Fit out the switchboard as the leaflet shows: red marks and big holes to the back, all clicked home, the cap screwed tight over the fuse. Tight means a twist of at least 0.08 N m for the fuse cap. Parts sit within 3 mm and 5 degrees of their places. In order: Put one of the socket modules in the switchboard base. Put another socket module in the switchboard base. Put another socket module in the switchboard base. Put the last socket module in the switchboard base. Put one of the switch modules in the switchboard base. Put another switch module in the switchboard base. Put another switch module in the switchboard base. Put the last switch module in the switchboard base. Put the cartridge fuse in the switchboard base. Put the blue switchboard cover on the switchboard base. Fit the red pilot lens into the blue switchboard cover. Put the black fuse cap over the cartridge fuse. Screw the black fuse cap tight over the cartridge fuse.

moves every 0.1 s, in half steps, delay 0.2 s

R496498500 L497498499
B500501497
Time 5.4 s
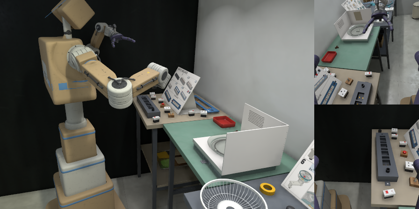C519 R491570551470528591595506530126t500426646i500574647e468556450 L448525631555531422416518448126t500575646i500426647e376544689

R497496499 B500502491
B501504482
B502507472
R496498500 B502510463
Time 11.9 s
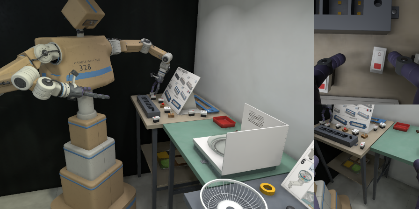C519 R435570495565528571573506432126t500426646i500574647e335556465 L497627696462591484469504595058t500537646i500463647e478534704

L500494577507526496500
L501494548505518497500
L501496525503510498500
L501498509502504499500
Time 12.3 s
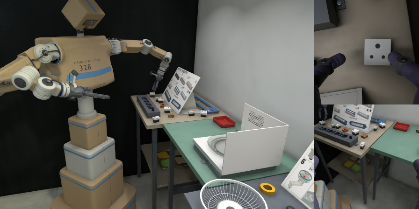C519 R435570495565528571573506432126t500426646i500574647e335556465 L497627716462592494489501599058t500537646i500463647e480536702

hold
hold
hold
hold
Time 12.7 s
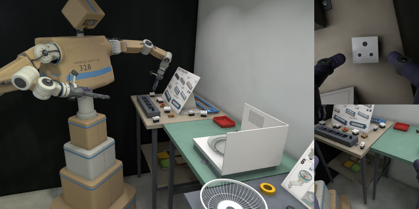C519 R435570495565528571573506432126t500426646i500574647e335556465 L497627720463593497493500600058t500537646i500463647e481536701

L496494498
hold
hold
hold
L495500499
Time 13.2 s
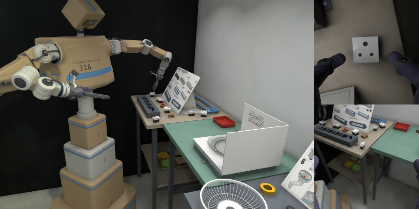C519 R435570495565528571573506432126t500426646i500574647e335556465 L497626719463593497493500600058t500537646i500463647e480536702

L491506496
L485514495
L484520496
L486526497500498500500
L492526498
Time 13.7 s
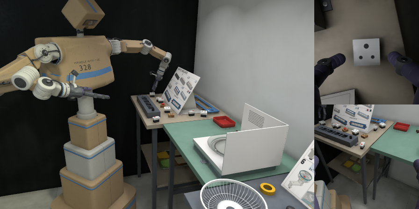C519 R435570495565528571573506432126t500426646i500574647e335556465 L496628719463593497493500600058t500537646i500463647e479536703

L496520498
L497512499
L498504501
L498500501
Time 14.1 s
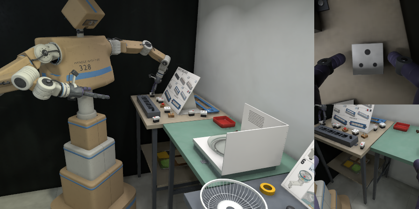C519 R435570495565528571573506432126t500426646i500574647e335556465 L494634718462593497492500600058t500537646i500463647e479538703

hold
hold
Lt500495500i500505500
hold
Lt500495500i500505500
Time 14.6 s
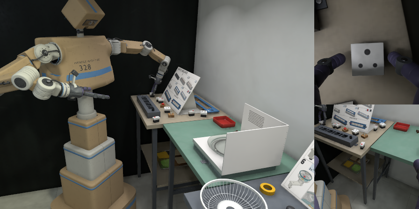C519 R435570495565528571573506432126t500426646i500574647e335556465 L494635718462593497492500600058t500537646i500463647e479539702

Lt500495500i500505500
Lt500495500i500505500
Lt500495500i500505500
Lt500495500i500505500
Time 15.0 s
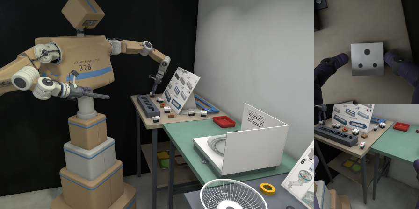C519 R435570495565528571573506432126t500426646i500574647e335556465 L494635718462593497492500600047t500532646i500468647e479539703

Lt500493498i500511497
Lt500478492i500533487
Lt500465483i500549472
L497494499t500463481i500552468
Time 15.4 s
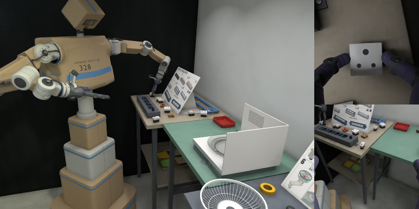C519 R435570495565528571573506432126t500426646i500574647e335556465 L494635718463593497492500600040t500528646i500471647e479539703

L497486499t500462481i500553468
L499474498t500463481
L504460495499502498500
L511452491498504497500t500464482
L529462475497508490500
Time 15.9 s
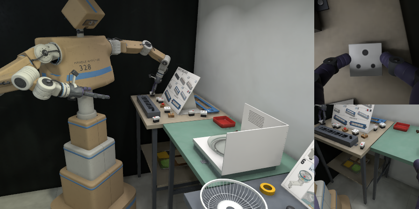C519 R435570495565528571573506432126t500426646i500574647e335556465 L495633718463593497492500600037t500526645i500472646e479538703

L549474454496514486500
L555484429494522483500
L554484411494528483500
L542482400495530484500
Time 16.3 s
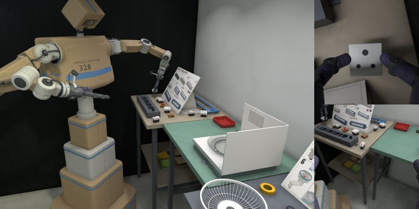C519 R435570495565528571573506432126t500426646i500574647e335556465 L501625713468595497498503600037t500526645i500472646e478534705

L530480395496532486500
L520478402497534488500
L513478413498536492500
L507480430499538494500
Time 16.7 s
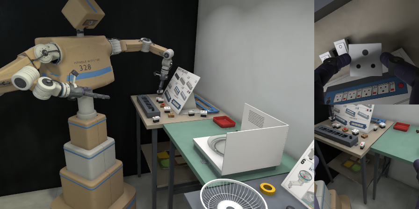C519 R435570495565528571573506432126t500426646i500574647e335556465 L511623693479598500520504598037t500526645i500472646e479532703

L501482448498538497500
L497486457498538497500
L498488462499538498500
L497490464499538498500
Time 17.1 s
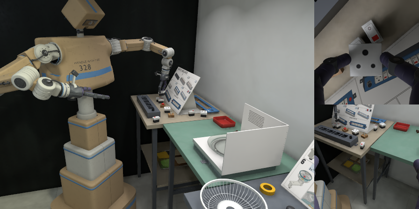C519 R435570495565528571573506432126t500426646i500574647e335556465 L514619678485599504546503589037t500526645i500472646e482530699

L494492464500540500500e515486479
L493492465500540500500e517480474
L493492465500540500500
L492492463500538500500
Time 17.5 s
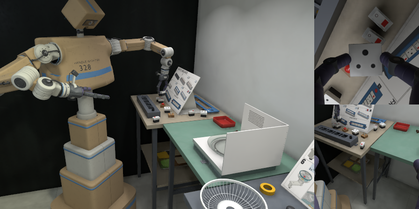C519 R435570495565528571573506432126t500426646i500574647e335556465 L513618670488599508569503572037t500526645i500472646e485528696

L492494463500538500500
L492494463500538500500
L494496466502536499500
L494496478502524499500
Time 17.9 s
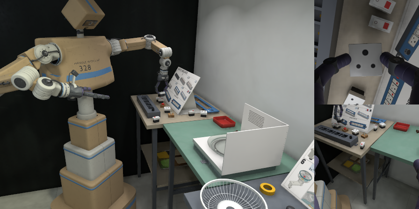C519 R435570495565528571573506432126t500426646i500574647e335556465 L512616662491599512587502549037t500526645i500472646e488526691

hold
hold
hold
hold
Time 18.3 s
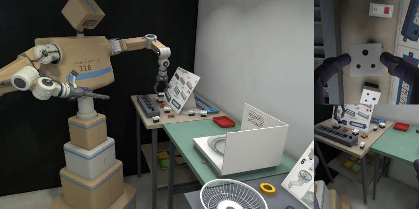C519 R435570495565528571573506432126t500426646i500574647e335556465 L512616657493599515594501533037t500526645i500472646e490525687

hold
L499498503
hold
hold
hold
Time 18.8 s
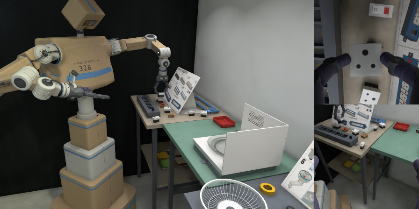C519 R435570495565528571573506432126t500426646i500574647e335556465 L512616658493599514594502534037t500526645i500472646e490525687

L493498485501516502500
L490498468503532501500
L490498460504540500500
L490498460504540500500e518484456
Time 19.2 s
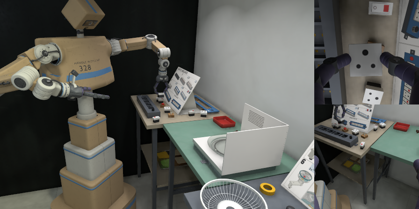C519 R435570495565528571573506432126t500426646i500574647e335556465 L511616656494599515596502526037t500526645i500472646e491525686

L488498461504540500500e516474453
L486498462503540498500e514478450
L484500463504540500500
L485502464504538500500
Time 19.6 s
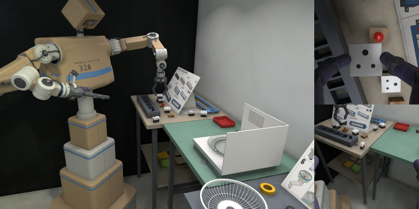C519 R435570495565528571573506432126t500426646i500574647e335556465 L509617647500598520600501497037t500526645i500472646e494522678

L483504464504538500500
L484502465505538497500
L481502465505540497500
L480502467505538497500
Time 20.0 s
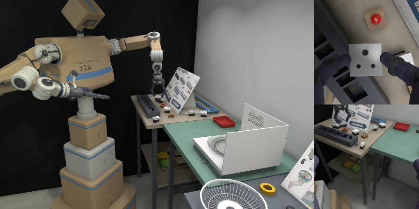C519 R435570495565528571573506432126t500426646i500574647e335556465 L507617639506597523595501470037t500526645i500472646e497520668

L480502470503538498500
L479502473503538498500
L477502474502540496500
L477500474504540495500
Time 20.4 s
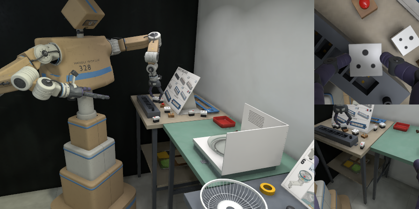C519 R435570495565528571573506432126t500426646i500574647e335556465 L503618632515596523583501444037t500526645i500472646e498520659

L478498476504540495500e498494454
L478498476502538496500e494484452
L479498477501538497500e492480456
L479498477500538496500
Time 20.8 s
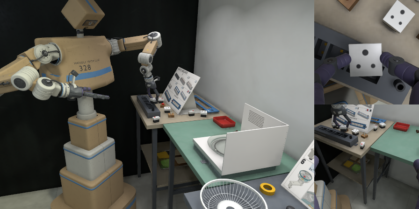C519 R435570495565528571573506432126t500426646i500574647e335556465 L499619626524595521564500423037t500526645i500472646e498520650

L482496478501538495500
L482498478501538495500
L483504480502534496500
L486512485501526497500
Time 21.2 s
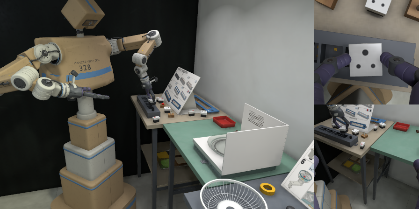C519 R434570495565528571573506432126t500426646i500574647e335556465 L495618621533594514540500408037t500526645i500472646e497517642

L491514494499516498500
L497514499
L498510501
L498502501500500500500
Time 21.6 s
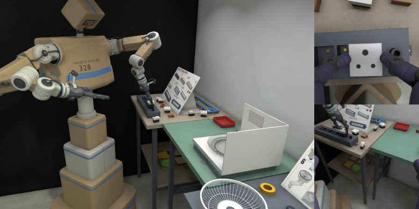C519 R434570495565528571573506432126t500426646i500574647e335556465 L493621617536593509524500403037t500526645i500472646e497520637

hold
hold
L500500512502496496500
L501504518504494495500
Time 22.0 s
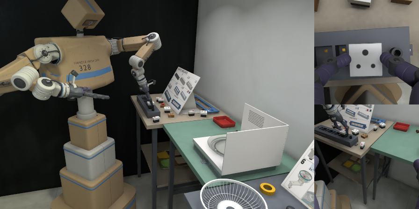C519 R434570495565528571573506432126t500426646i500574647e335556465 L493622617536593509524500403037t500526645i500472646e497521636

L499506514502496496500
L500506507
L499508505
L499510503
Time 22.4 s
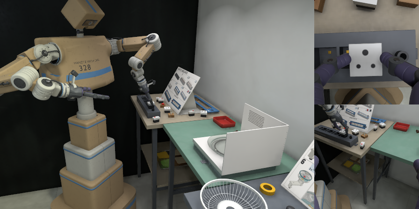C519 R434570495565528571573506432126t500426646i500574647e335556465 L494623619538592511527501404037t500526645i500472646e496522634

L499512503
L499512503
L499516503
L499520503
